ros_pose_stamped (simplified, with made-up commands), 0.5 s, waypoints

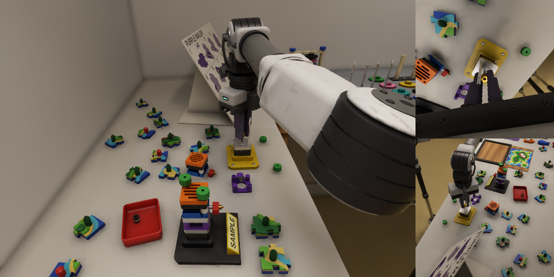R 630 -313 77, 0 -1 -100, -82 -58 0, 11. Base. Camera 740 219 386, -4 -86 -51, -100 8 -5
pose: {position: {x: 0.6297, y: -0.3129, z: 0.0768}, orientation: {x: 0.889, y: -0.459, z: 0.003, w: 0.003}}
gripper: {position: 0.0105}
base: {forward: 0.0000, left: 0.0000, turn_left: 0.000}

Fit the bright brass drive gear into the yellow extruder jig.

pose: {position: {x: 0.6298, y: -0.3134, z: 0.0641}, orientation: {x: 0.889, y: -0.459, z: 0.004, w: 0.003}}
gripper: {position: 0.0004}
base: {forward: -0.0002, left: 0.0000, turn_left: 0.000}
